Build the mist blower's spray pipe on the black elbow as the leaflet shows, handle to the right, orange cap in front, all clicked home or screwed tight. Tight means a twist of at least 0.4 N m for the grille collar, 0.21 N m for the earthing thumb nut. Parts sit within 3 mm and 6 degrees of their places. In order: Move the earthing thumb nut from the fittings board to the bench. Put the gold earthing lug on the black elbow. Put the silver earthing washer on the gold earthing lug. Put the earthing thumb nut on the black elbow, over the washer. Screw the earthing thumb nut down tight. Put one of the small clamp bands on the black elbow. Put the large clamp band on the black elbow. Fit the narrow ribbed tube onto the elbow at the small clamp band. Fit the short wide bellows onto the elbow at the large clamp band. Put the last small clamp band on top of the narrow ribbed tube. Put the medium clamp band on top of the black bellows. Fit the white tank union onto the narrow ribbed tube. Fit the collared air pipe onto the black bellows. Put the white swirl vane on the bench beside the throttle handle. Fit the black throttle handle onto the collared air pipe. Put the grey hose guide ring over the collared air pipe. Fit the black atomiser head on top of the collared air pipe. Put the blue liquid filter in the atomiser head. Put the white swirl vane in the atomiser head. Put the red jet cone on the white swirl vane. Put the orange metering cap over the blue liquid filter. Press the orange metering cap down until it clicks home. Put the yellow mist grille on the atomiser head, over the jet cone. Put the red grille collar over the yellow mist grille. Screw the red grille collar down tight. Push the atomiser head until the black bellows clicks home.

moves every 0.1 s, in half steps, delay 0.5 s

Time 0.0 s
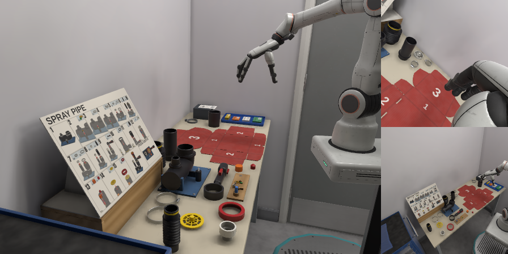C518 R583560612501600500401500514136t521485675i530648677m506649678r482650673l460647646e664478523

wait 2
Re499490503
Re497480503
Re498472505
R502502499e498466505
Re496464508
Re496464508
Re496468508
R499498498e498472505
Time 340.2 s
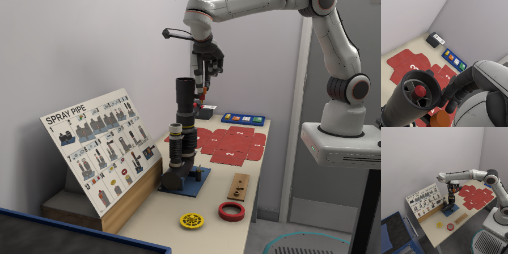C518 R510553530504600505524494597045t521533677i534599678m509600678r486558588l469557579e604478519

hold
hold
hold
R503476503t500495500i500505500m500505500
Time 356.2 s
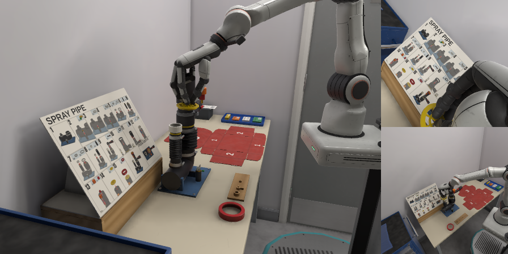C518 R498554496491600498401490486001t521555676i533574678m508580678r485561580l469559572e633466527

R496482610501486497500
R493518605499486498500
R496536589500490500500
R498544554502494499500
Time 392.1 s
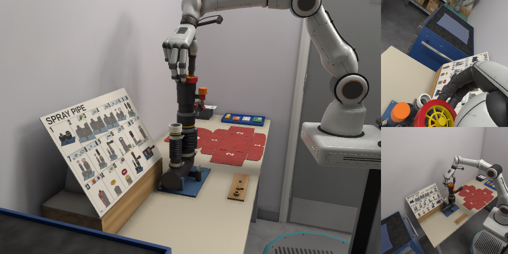C518 R495544536501600500451501413076t520510677i534608678m508607677r486558581l469558573e606477542

R504514499502552499500
R504514499502552499500
R504514499502550499500t506549492
R503514497502550499500
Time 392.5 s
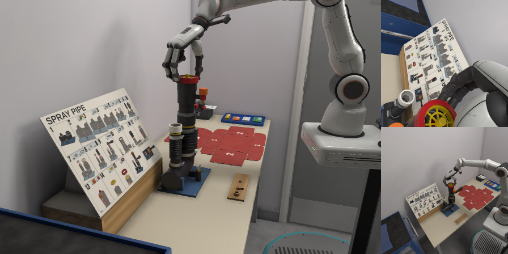C518 R495545536501600499412500452076t520510677i534608678m509607677r486560580l469559572e621469537

R503514497502550499500
R504516499502550499500
R504516499501554497500
R503516497501560497500
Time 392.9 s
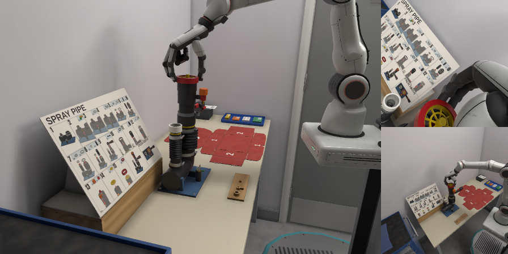C518 R495545536500600499400500490076t520510677i534608678m509607677r486561580l469559572e629467534

R501516497502562499500
R502516499501570497500t503549492
R502516499501582496500
R501516497502588495500
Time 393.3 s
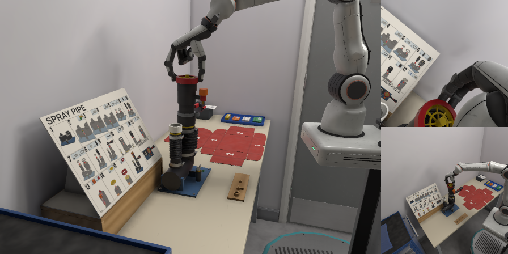C518 R495544536500600499404500528076t521510677i534608678m509607677r486561580l469559572e631466531

R501516497502588495500
R502516499501586496500
R502516499501580496500
R500516500501576496500
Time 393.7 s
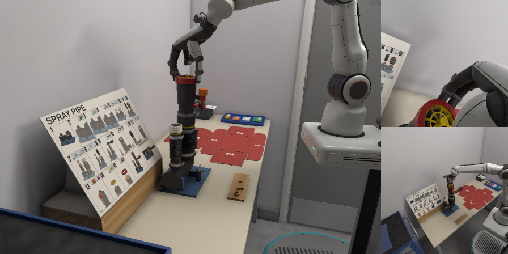C518 R495544536499600499428500569076t521510677i534608678m509607677r486561580l469559572e625468528

R500516500499566496500
R501516502499560496500
R503516501499550496500
R500516500499528496500
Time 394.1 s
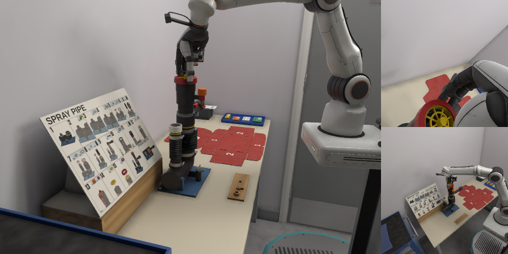C518 R495544536498600500485500599076t519510677i534608678m509607677r486561580l469559572e608475523

hold
hold
Rt504544494i498478496m499480495
Rt502520499i499490499m500491498
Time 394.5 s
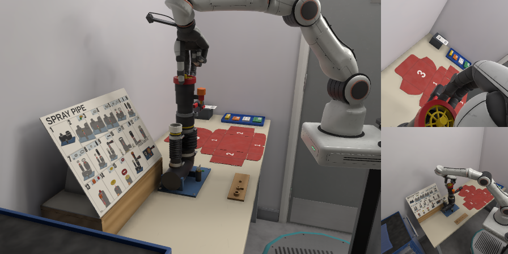C518 R495544536498600501535500594076t519510677i534608678m509607677r486561580l469559572e591488520

Rt500499500i500501500m500500501
Rm500501500
Rt500499500i500502500m500502500
Rt500499500i500502500m500502500
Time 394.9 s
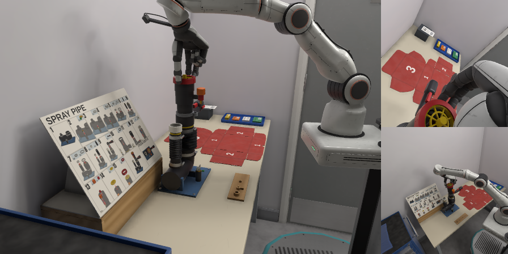C518 R495545536499600500546500589076t519510677i534608678m509607677r486561580l469559572e586493520

Rt500497500i500503500m500503500
Rt501493500i500515500m500516500r500497504l501498505
Rt502495500i500515500m500517500r500496506l500498505
Rt502499500i500510500m500511500r500499507l501498508
Rt501504500m500502500r500499505
